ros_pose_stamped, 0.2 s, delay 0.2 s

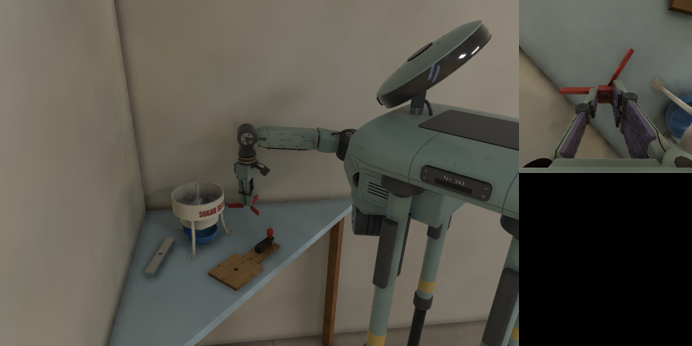R 735 -3 84, 1 0 -100, -30 95 0, 21. Base. Camera -229 868 800, 65 -63 -43, -70 -72 -1
pose: {position: {x: 0.7347, y: -0.0031, z: 0.0843}, orientation: {x: -0.151, y: 0.989, z: 0.000, w: 0.003}}
gripper: {position: 0.0210}
base: {forward: 0.0000, left: 0.0000, turn_left: 0.000}

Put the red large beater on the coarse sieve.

pose: {position: {x: 0.7346, y: -0.0009, z: 0.1007}, orientation: {x: -0.151, y: 0.989, z: 0.000, w: 0.002}}
gripper: {position: 0.0000}
base: {forward: -0.0002, left: -0.0001, turn_left: 0.000}
